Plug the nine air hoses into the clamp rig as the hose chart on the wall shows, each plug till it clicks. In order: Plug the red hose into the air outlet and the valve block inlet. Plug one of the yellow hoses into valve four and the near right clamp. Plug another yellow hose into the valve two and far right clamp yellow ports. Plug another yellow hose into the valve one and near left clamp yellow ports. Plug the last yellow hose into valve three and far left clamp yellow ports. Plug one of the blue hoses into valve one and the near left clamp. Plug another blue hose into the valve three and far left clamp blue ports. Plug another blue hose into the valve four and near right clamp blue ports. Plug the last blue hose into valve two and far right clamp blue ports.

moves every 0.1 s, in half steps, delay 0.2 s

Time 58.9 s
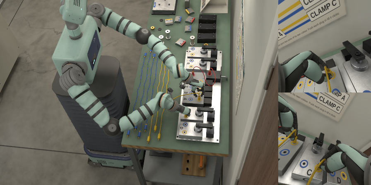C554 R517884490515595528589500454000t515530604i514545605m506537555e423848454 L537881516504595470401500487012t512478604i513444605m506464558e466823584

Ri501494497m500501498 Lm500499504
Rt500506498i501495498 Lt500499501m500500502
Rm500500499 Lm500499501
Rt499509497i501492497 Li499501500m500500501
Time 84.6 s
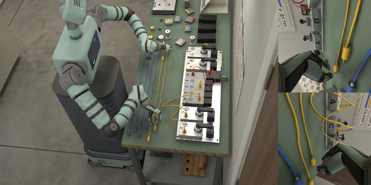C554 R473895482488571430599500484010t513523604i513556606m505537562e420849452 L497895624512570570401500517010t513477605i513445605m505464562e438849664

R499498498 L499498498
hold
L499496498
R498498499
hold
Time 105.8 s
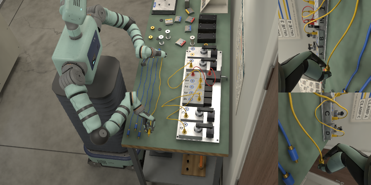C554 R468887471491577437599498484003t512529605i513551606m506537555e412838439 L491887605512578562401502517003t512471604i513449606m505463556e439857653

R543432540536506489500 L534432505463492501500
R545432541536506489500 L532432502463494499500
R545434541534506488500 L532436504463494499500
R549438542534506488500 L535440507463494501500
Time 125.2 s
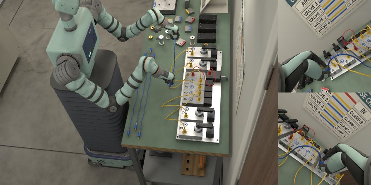C554 R502853524507599515596497473003t513528604i513550606m505538554e425848488 L513853601506598483400506498002t513470604i513448605m505463556e433856627

R572500564536504489500e542458497 L550500451465494499500m500500498e523488483
R572504564536502489500e539460510 L549504449466494497500e523486500
R569516561534502488500e536460512 L547516456466494497500e515490500
R559536553534504488500e529466508 L541538471465494499500
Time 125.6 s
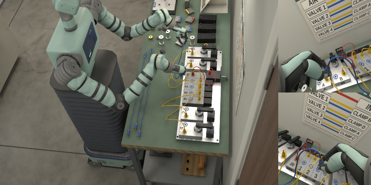C554 R519853539514591540595499470002t513528604i513550606m505537553e435838486 L524853590507590458400503492002t513470604i513448605m505463554e438853625

R544558536532504490500e512486511 L530558487469494498500
R521576514525502492500 L515576506476496498500
R502584501519502492500 L505584522482496497500
R495580497514502493500 L499580527488496499500
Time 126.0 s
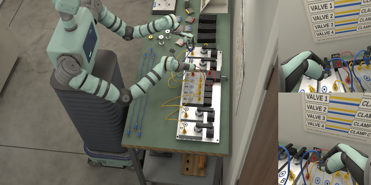C554 R531863550520578559595500468002t513529604i513550606m505537553e438835489 L533862584508578438401501488002t513470604i513448605m506463553e436854624

R495568497509500496500 L498568524492498498500
R495550497505500497500 L499548520494498498500
R497532497t500508498i501491497 L500530516
Rt500505499i501494498 L498512508t501491497i501509497
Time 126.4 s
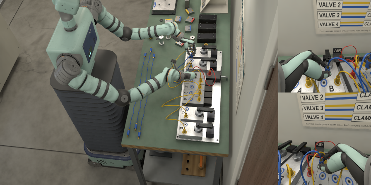C554 R531879550523571566594500467002t513529604i513550606m505537553e435839492 L534879589510571431401500486002t513470604i513448605m506463553e433856626

Rm500500501 Lt501494498i501506498
R496496499m500500502 Lt501495499i501504499m500500501
Rt501507498 Lm500500502
R496496499502500501500
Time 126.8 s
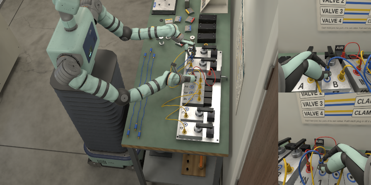C554 R531882550523571566594500467004t513527605i513550606m505537553e435839493 L534882591510571430401500485002t513470604i513448605m506463553e433856626

Lm500500502
hold
hold
L498496499
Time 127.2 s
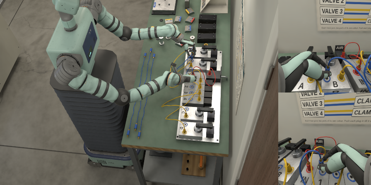C554 R531882550523571567594500467003t513528605i513550606m505537555e435839493 L534882591510571430401500485002t513470605i513448605m506463555e433856626

hold
R495500497 L497498497
R491502496 L495500495
R491502496 L495500495
R495504497 L497502497
R498504499 L499502498
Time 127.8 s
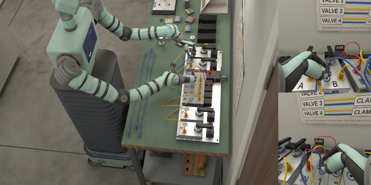C554 R530882550523571567594500467003t513528605i513550606m505537555e434840492 L534882590510571430401500485002t513470605i513448605m506463556e432856626

R498504499 L498504499
L498504501
R499502498 L498502501
R499502498t500507498i501493498m500500501 L498500501
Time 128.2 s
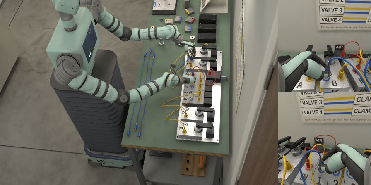C554 R530884550523571567594500467003t513528605i513550606m505537555e434840493 L533883590510571430401500485002t513470605i513448605m506463556e432856626

Rt499508498i501492498
R498502499t499509497i501490497m500500499
Rt500510497
Rt500511496i502488496m500500498
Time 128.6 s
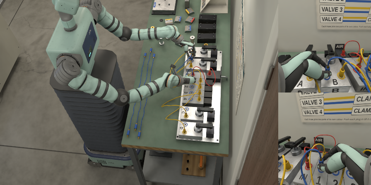C554 R531884549523571567594500467003t514529605i513550606m505537556e434840493 L533884591510571430401500485002t513470605i513448605m506463556e432856626

R496498499i502487495
R496494499m500500499
R498490499i502488496
R498488499t500510497i502490497m500500499
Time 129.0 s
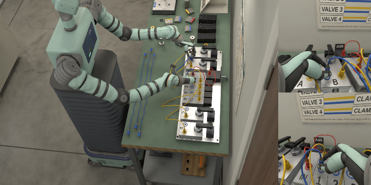C554 R530884549523571567594500467002t513528604i513550606m506537554e434840493 L533884591510571430401500485002t513470605i513448605m506463556e432856626

R498490499t500507498i501494498
R496494499t500506498i501494498m500500501
Rm500500502
R498496499
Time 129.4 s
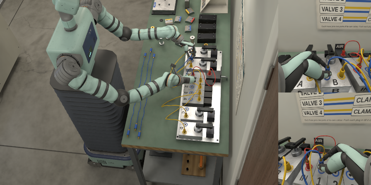C554 R531883549523571567594500467003t513528604i513550606m506538553e434840492 L533884591510571430401500485002t513470605i513448605m506463556e432856626

Rm500500502
hold
R501498502
R503498505
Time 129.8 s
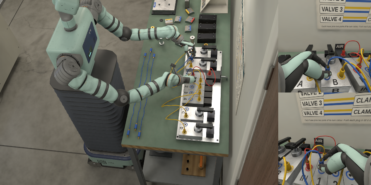C554 R531882549523571567594500467003t512528604i513550606m506537555e434840492 L533884591510571430401500485002t513470605i513448605m506463556e432856626

R501500504
R499502502
R498502499
R497502497
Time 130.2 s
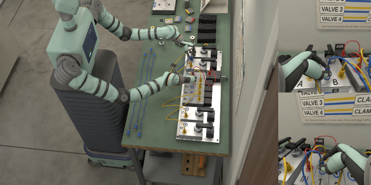C554 R531883550523571567594500467003t512528604i513550606m506537556e435839494 L533884591510571430401500485002t513470605i513448605m506463556e432856626

R497504497
R497502497
hold
hold
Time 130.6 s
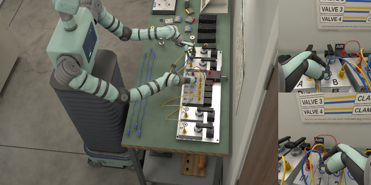C554 R531884550523571567594500467003t513528604i513550606m506537556e435840494 L533884591510571430401500485002t513470605i513448605m506463556e432856626

R497498497 L498498499
R495498497t501510497i501490497 L498498501t500491497i501509497
R495502497t501512496i502488496m500500499 L498504501t500489496i501511496m500500499
R496508499t501513496i502487496m500500498 L498508499t501486495i502514496m500500498
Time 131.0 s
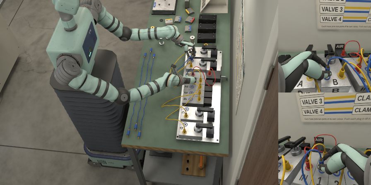C554 R531885550523571567594500467003t513528604i513550606m506537556e434840494 L533884591510571430401500485002t513470605i513448605m506463556e432856626

R496510499t502515495i503484494 L498510499t501484494i502516495
R498510499t501517494i503482493m500500498 L498510499t501482493i503518494m500499498
Rt501519492i503480491 Lt501480491i503520491
R500504500500500500500t501521491i503477490 Lt502477490i504522490
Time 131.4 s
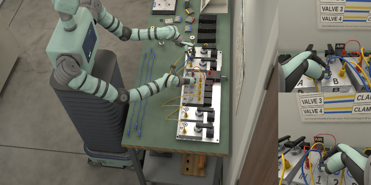C554 R531886549524570567594500467002t514529604i514550606m506538554e434840494 L533885591511571430401500485001t514469604i513449605m506463554e432856626

R498498499t502524490i503476488 L499500498t502476489i502523489
R498496499 L501494498i497522489
Li501523489
R498498499t503523490
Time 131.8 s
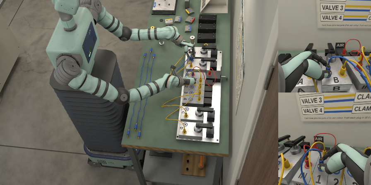C554 R531886550524570567594500467001t513530604i513550606m506537553e434840494 L533886591510571430401500485001t513469604i514449605m506462553e433856626

R496498499
hold
hold
R498498499496500501500t502518493i503481492 L499498498504500501500
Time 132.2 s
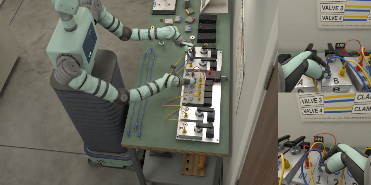C554 R531886549524571567594500467001t513529604i513549606m506537553e434840494 L533886591510571430401500485001t513469604i514449605m506462553e432856626

R498496499491500504500t501506498i501493498 L499498498508500502500t502484493i502517493m500501502
R499494502484500504500t500499500i499501500 L499496498516500502500t500497498i500505498m500500505
R501492502480500507500t499499500e516482510 L501494496522500502500t500507500i499496500m500501508
R501490502475500510500t499498500i498502500e521476514 L501492496526500503500t499508500i498495500m500501507
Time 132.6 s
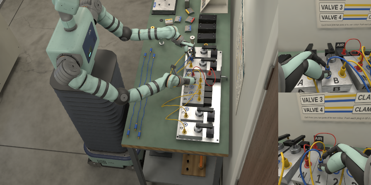C554 R531886549522574563594500467002t513529604i517550606m506537553e435839495 L533886591510574434401500485001t513469604i515449605m506463554e433856626

R501486504471500509500t500498500i499502500 L500488494530500506500t500507500i498495500m499500505
R498478506469500508500t500495500i498505499m500500501 L500478494531500506500e522488495
R499474504470500511500i499504499m500500503 L499474496532500504500t500501500i499499500m500500501e526484505
R499476504473500509500t500497500m500499503 L499476498530500504500e522484502
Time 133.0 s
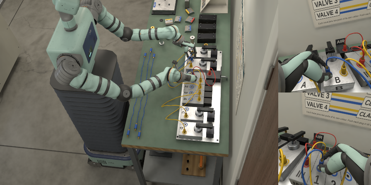C554 R531885550517587547594500467006t512526604i514553606m506537553e439835499 L534885591507586450401500485011t513477604i513444605m505463562e436855624

R497480503475500508500i500501500m500499506 L499478496526500505500i500501500
R498486501m500500504
R498492499496500501500m500500504 L499494498
Rm500501503
